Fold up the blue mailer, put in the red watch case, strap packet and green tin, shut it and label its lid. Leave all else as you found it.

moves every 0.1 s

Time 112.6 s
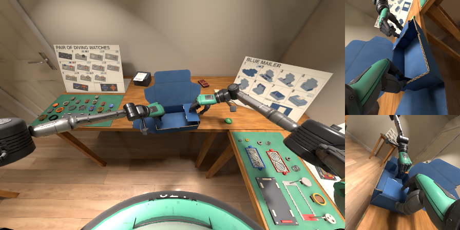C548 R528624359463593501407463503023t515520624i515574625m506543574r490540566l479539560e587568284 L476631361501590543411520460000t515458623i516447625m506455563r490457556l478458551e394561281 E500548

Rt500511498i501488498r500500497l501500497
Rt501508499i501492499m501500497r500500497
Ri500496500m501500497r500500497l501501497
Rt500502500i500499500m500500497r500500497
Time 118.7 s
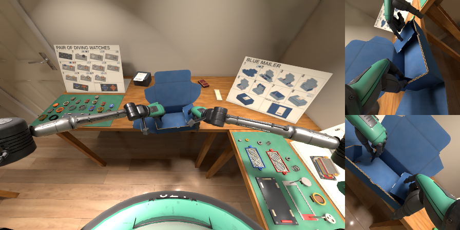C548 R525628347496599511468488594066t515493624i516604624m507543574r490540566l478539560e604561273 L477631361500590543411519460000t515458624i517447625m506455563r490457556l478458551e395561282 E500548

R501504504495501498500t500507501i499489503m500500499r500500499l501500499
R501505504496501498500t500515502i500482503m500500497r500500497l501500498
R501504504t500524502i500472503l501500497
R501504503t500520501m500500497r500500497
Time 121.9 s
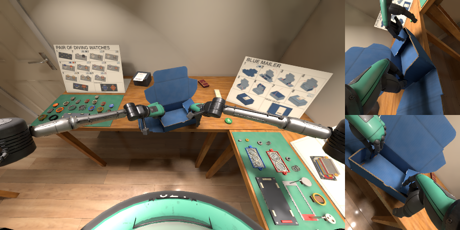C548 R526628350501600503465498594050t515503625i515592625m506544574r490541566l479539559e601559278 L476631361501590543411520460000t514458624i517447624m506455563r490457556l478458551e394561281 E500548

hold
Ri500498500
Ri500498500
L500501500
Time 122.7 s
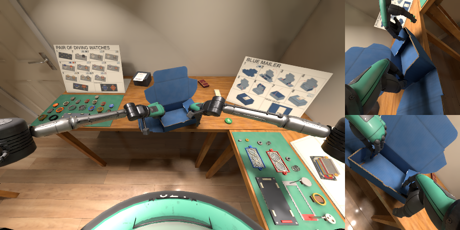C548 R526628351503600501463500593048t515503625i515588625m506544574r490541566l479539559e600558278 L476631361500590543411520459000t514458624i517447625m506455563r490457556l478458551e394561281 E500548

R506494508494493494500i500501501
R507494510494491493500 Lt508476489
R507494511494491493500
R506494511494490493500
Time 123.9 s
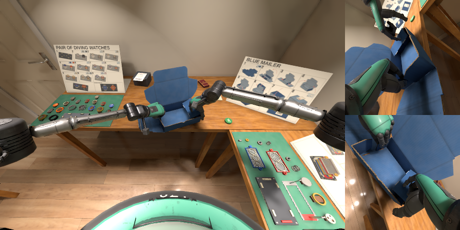C548 R531624357519598492442518580049t515503625i515590625m506544574r490541566l479539559e596553285 L476631361501590543411520460000t515458624i517447625m506455563r490457556l478458551e394561281 E500548

R504500507501481497500
R504500507501481497500i500501500
R504500508501481497500
R503500508501481497500t500501500i500499500
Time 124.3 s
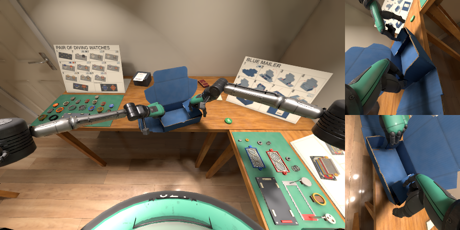C548 R533623360525597499424520562049t515503625i515590625m506544574r490541566l479539559e595552286 L476631361501590543411520460000t515458624i517447625m506455563r490457556l478458551e394561281 E500548

R502500508501481497500t500502500i500496500
R501501508501481497500t501508500i501490500m500500498r500500499l500501499
R500501509501481497500t501519499i501481499m500500497r500500497l500500498e492498507
R500501509502481497500t501521498i502479498m500500497l501500497e492498506
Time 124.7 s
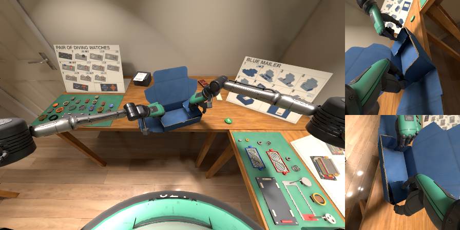C548 R533623363527596508411522540028t516517624i516576625m506544572r490541564l479539558e592552288 L476631361501590543411520460000t515458624i517447625m506455563r490457556l478458551e394561281 E500548

R500501509502481498500t499498500i499504500m500500502r500500502l500500501e493501504
R500502508502481499500t499492501i499510501r500500502l500500502e493502504
R499503508503481499500i498513501r500500502 L500505500
R499502508503481499500t500499500i499504501r500500501
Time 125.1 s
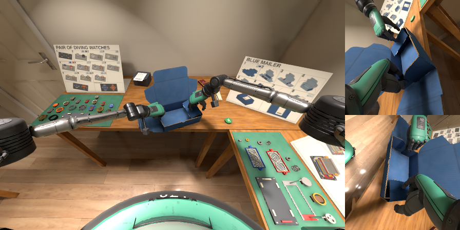C548 R533623366525595518404522515035t515513625i515583625m506544574r490540565l478539559e589552290 L476631361500590543411520460000t515458624i517447625m506455563r490457556l478458551e394561282 E500548

R498502507503481499500t500501499i499501500
R498502507502481500500t500504500i500499500
R498502507502481500500t500503500i500497500
R498502507502482500500i501496500 Lt509476489i507529483
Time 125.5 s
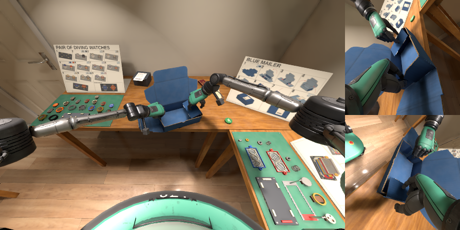C548 R531624369519595527403522490031t515516625i514581626m506544575r490540566l478539559e586554292 L476631361501590543411520460000t515458624i517447625m506455563r490457556l478458551e394561281 E500548

R499503506502487500500t500502500i501497500
R500505505501493500500t500509499i501490499m500500498r500500498l501500499
R500506505500497501500t501517497i501484497m500500497r500500497l501500497
R501507505t501515497i501483497m500500497r500500497
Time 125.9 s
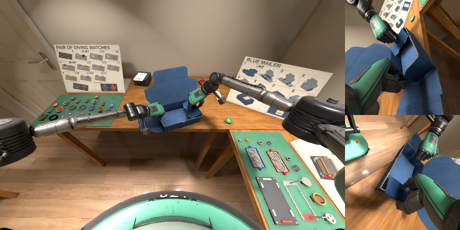C548 R531625371515594530404521480020t515524624i515575625m506544573r490540564l479539558e583555293 L476631361501590543411520460000t515458624i517447625m506455563r490457556l478458551e394561282 E500548

R502508504500499500500t500492501i500502501m500500502r500500502l500500502
R501509503t499488502i500508502m500500502r500500502l500500502
R501509503500499500500t499487501i499510501m500500502r500500502
R501507503500499500500t500496500i500505500r500500501l500500501
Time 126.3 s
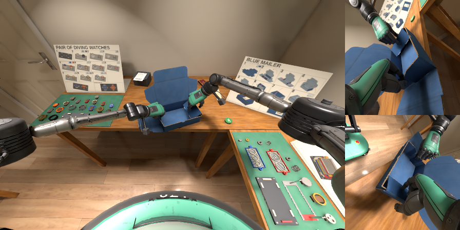C548 R531627372513595530404520478031t515515625i515579625m506544574r490540565l479539559e581556293 L477631361501590543411520460000t515458624i517447625m506455563r490457556l478458551e394561281 E500548

Rt500501500
R501503501t500502500
hold
Ri500499501
hold
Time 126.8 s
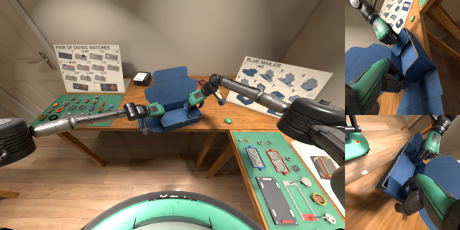C548 R531628372513594530405520478030t515516625i515580626m506544574r490540566l478539560e580557293 L476631361501590543411520460000t515458624i517447625m506455563r490457556l478458551e394561281 E500548

R501503501499500499500t500505500i500495500
R501506502499500498500i500493499
R501508503499499497500i501498499
R501508503499499497500t500504500
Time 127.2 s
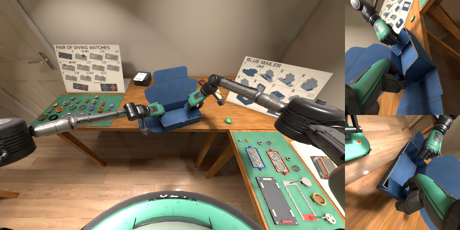C548 R531629372514595529405522477024t515521625i515577625m506544574r490540566l478539560e579557294 L477631361501590543411520460000t515458624i517447625m506455563r490457556l478458551e394561281 E500548

R501507503499499498500t500504500
R500508503499499498500t500504500
R499508502500499497500t500504500
R500506502501500495500t500505500i500501501 L499503500
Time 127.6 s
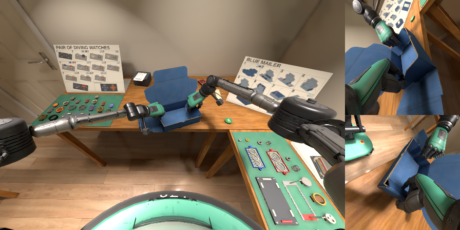C548 R531632373517594529406524475020t515525625i515577625m506544574r490540566l478539560e575558295 L476631361501590543411520460000t515458624i517447625m506455563r490457556l478458551e394561281 E500548

R501504501502500495500 L499502501
R501503501502500494500t500504500 L500501501
R501503501502500494500t500504500 L500500502
R500503501502500494500t500504500 L500499502
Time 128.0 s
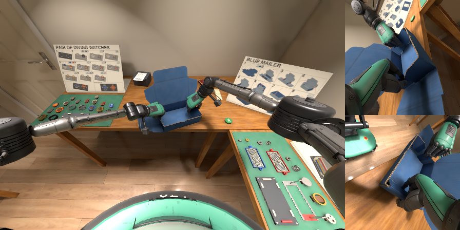C548 R531633373523592531408531476016t515530625i515579626m506544574r490540566l478539560e575557296 L476630361500591542411519459000t515458624i517447625m506455563r490457556l478458551e394561282 E500548

R500502501501500496500t500504500
Rt500504500
R502501501500500499500t500504500
Rt500504498i500493499 L500500501
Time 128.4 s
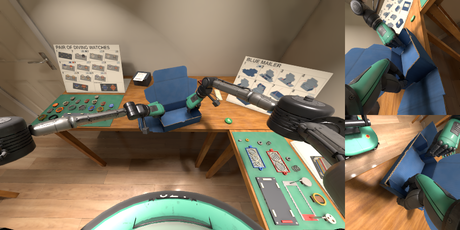C548 R532633373527591532410535476012t515534625i515579626m506544574r490540566l478539560e574557296 L476630362500591542411519460000t516458624i517447625m506455563r490457556l478458551e394560282 E500548

Rt500507497i501489498m500500498r500500498l501501498
Rt500507497i501488498m500500497r500500497
Rt501508498i501489499m500500497r500500497l501500497
Rt501508498i501490499m500500497r500500497l500500498
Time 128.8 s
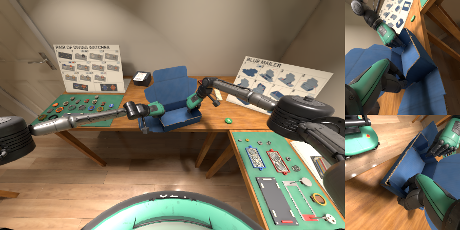C548 R532633373527591532410536476007t515537623i515575625m506544571r490540564l479540557e574557296 L476630362500591542411519460000t516458624i517447625m506455563r490457556l478458551e394560282 E500548

Rt501510497i501489498r500501498l500500498
Rt501511496i501488497m500500498r500501498
Rt501512496i501487498l500501499
Rt501513496i501487498m500500499r500500499l500501499
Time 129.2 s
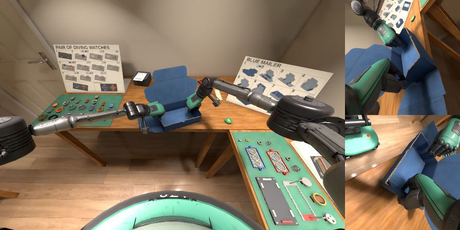C548 R532633373527591532410536476005t515538623i515573625m506544569r490541561l479540556e574557296 L476630362500591542411519460000t516458624i517447625m506455563r490457556l478458551e394560282 E500548

Rt502514495i502486497m500500499r500500499
Rt502516494i502485496m500500498l500500499
Rt502517494i502483496r500501499
Rt502518493r500501498
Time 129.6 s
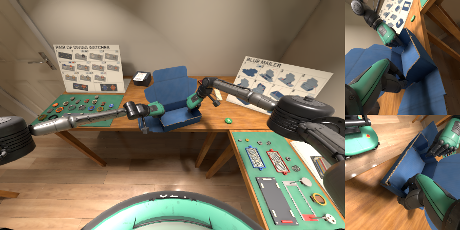C548 R532633373527591532410536476004t516538623i515571625m506544567r490541560l478540554e574557296 L476630362500591542411519460000t516458624i517447625m506455563r490457556l478458551e394560282 E500548

Rt502519493i502483496m500500499l501500499
Rt502519492
Rt501509497i501492498l500501500
R500499500501500499500t500499500i500501500m500500501r500500501l499500501
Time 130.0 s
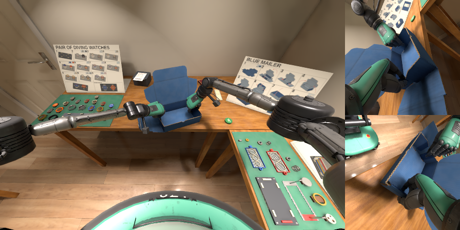C548 R532633373527591532410536476004t516538623i515570625m506544566r490542559l479541553e574557296 L476630362500591542411519460000t516458624i517447625m506455563r490457556l478458551e394560282 E500548

R500498499501500498500t500499500i500501500
R501497499501500497500
R502498500501500497500i500499500
R502498500501501497500e501494501
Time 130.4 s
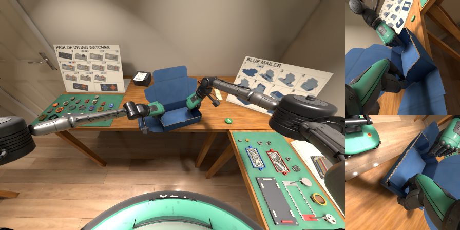C548 R532633373530589533411539476008t516536624i515574625m506544567r490542560l478540554e575556296 L476630362500591542411519460000t516458624i517447625m506455563r490457556l478458551e394560282 E500548

Ri500497500
hold
Ri501496499
Rt500497501i501498500m500499502r500499503l501499502
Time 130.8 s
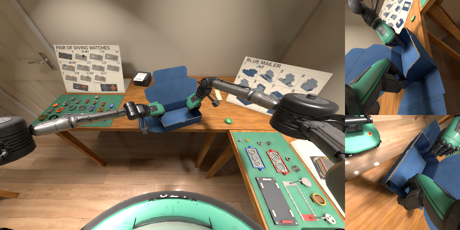C548 R533633373532589533411540477008t516536624i515574625m506544567r490542560l478540554e575555296 L476630362500591542411519460000t516458624i517447625m506455563r490457556l478458551e394560282 E500548

Rt501509497i502487498m500499505r500498505l501499504
Rt501517494i502479496m500500502r500499502l501500502
R501500501t501514495i502483496m500500499r500500499l501501499
Rt501514495i502484496m500500497r500500497
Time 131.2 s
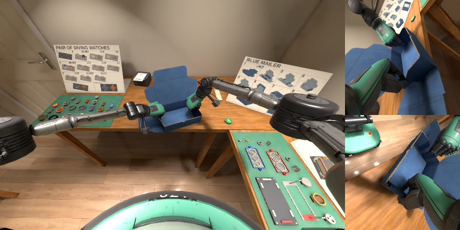C548 R533633373532589533411540477003t516539623i515570625m506544570r490541563l479540557e575555296 L476630362500591542411519460000t516458624i517447625m506455563r490457556l478458551e394560282 E500548

R500500500t501515495i502484496m500500497r500500497l500500498
Rt501516494i502483495r500501498l500500498
Rt502517494i503481495m500501498
Rt502518493i503480494r499501498l500501498
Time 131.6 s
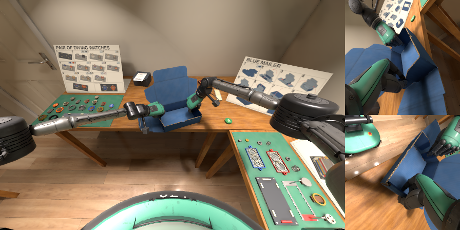C548 R533633373532589533411540477002t515540623i515569625m507544567r490541560l479540554e575555296 L476630362500591542411519460000t516458624i517447625m506455563r490457556l478458551e394560282 E500548

hold
Rt502519492i503478493m500500499
Rt502520491i503477492r500501499
R500501500t502521490i503476492m500500499 Lt507476488
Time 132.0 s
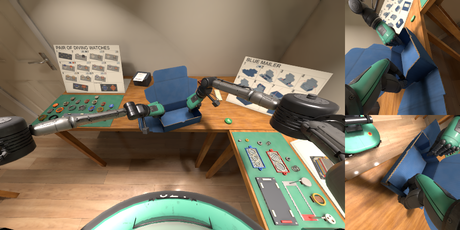C548 R533633373531589533411540477001t516540623i516568625m507544565r490542558l478541553e575555296 L476630362500591542411519460000t516458624i517447625m506455563r490457556l478458551e394560282 E500548

Rt502522490i503476492m500500499r500501499l500500499
Rt503523489i504475491m500500499
Rt503524489i504474491m500500499r500500499
Rt503525488i504473490m500500499
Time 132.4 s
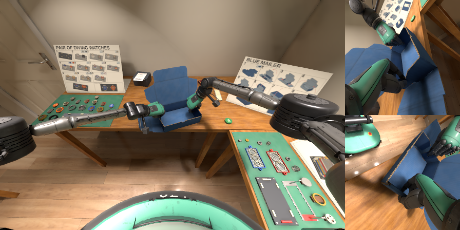C548 R533633373531589533411540477000t515541623i515568625m507545564r490543557l478541552e575555296 L476630362500591542411519460000t515458623i517447624m506455563r490457556l478458551e394560282 E500548

hold
R499500501
hold
hold
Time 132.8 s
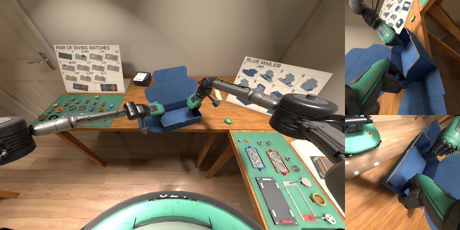C548 R533633373531589533411540477000t515541623i515567625m507545564r490542557l478541552e575555296 L476630362500591542411519460000t515458623i517447624m506455563r490457556l478458551e394560282 E500548

R500500499
R500500496500502499500
R501500491500505499500
R502500487501507499500
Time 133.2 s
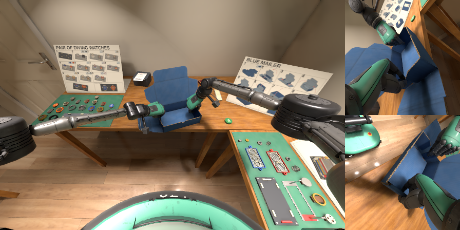C548 R533633372533589532411540479000t515542622i515567625m507545564r490542557l478541552e577555295 L476630362500591542411519460000t515458623i517447624m506455563r490457556l478458551e394560282 E500548

R503500484501508500500
R503500482500509500500
R502500481500510500500t504523489i505473490m500500499r500501499l500501499
R500500481500511500500
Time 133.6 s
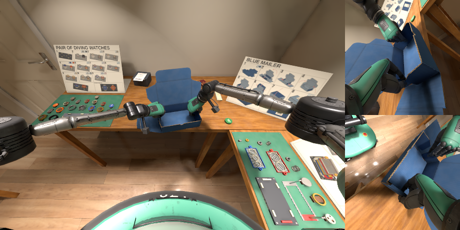C548 R534633364536589529409540491000t515542622i515567625m507545563r490543557l478541551e584555292 L476630362500591542411519460000t515458623i517447624m506455563r490457556l478458551e394560282 E500548

R500500481500510500500
R499500481499510499500e512494495
R499500482499509499500
R499500485500508500500
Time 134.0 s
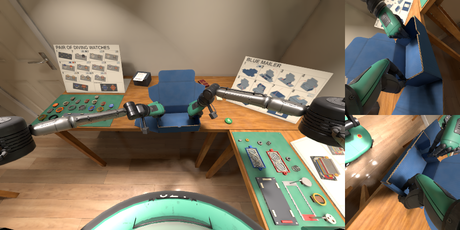C548 R534633357540589523409540503000t516543622i516568625m507545563r490543556l478542551e589553289 L477630362501591542411519460000t514458623i517447624m506455563r490457556l478458551e394560282 E500548

R499499488500506500500
R500500493
Ri504472489 Lt510475489i506528484
R500500500500501499500
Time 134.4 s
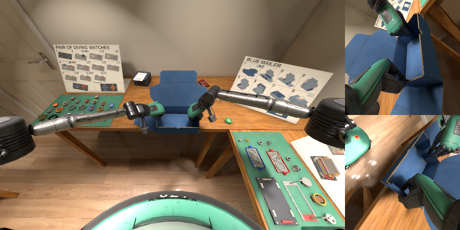C548 R533632353541589521409540508000t516543622i516568625m507545563r490543556l478542551e591552288 L476630362501591542411519460000t514459623i517448624m506455563r490457556l478458551e394560282 E500548

hold
hold
Lt510474488
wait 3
R500499500
hold
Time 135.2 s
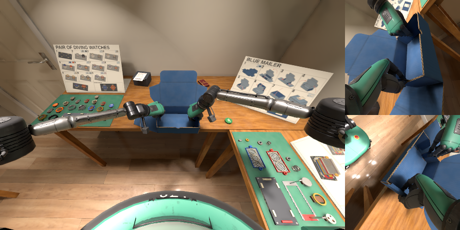C548 R533632353541589521409540509000t516543622i516568625m507545563r490543556l478542551e591552288 L476630362500591542411519460000t514459624i517448624m506455563r490457556l478458551e394560282 E500548

hold
Lt511473487i506527484
hold
R501502500500500503500
R502504500500500508500
R503506500499500512500
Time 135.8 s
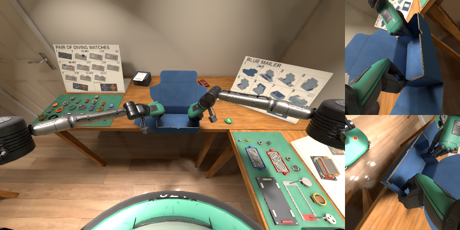C548 R533633353539590521408538509000t516543622i516567625m507545563r490543556l478542551e593553287 L476630362501591542411519460000t514459624i517448624m506455563r490457556l478458551e394560282 E500548

R503506500500500514500
R504509500500501514500
R505511500500501514500
R506513500499500515500t504526488i503478491m500499501
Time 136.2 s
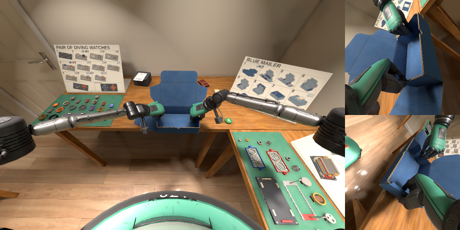C548 R533633354519596521402518509000t516539623i516562624m506547562r490543556l478542551e597556283 L476630362501591542411519460000t514459624i517448624m506455563r490457556l478458551e395560282 E500548

R507514500499500515500t503527487i503479491
R508515501499500512500
Lt512474488i506526485
hold
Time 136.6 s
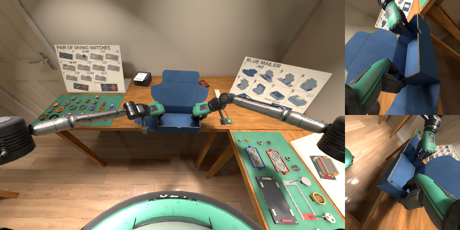C548 R533633354505597522400504509000t515538624i516557622m506546560r490543556l478542551e599559280 L477630362501591542411519460000t514460624i517449624m506455563r490457556l478458551e395560283 E500548

R505515500498500502500t504529486i503484493
Lt513472486
hold
Rt504528487i502486494
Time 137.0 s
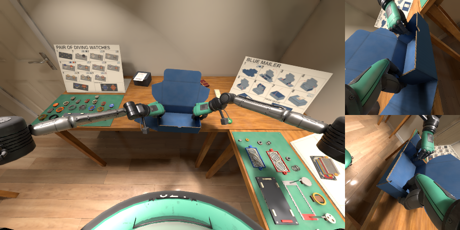C548 R533634355504597522400502509000t514537624i516557622m506546560r490543556l478542551e599559280 L477630362500591542411519460000t513461624i517450624m506455563r490457556l478458551e395560282 E500548

R505516497498500502500t504526489i502488495 Li505524487
R505518497498500504500t504524490i502490496
R505519498497500505500t504523491i502491497
R506519498497500505500t503523491i501492497
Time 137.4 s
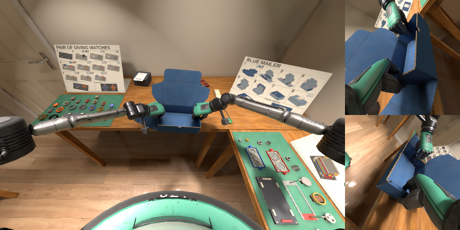C548 R533634355501598522400499509000t514536624i517557622m506546560r490543556l478542551e600560279 L477630362500591543411519460000t513461624i517450624m506455563r490457556l478458551e395560283 E500548

Rt503522491i501493497 Lt514471486
hold
Rt503522492i501494498
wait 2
R505520498t503520493i501496499
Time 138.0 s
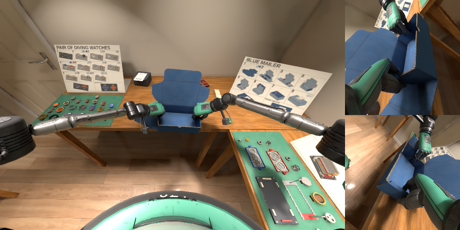C548 R533634355499598521401497510001t514536624i516557622m506546560r490543556l478542551e600560279 L477629362500590543411519460000t514461624i517450624m506455563r490457556l478458551e395560283 E500548

R506521498497500502500t503518494i501497499
R506521498497500503500t503517494i501498499 Lt515471486i505523487
Rt503516494
R506521498498500502500t503516495i500498500
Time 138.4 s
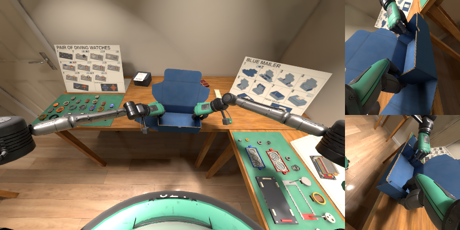C548 R533634355497598521401495510002t514535625i517558622m506546560r490543556l478542551e600561279 L477629362500590543411519460000t514461624i517449624m506455563r490457556l478458551e395560283 E500548

R506521498498500502500i500498500
R506522498497500503500t503516495 Lt516470485i505522487
Ri500498499
Rt503516495
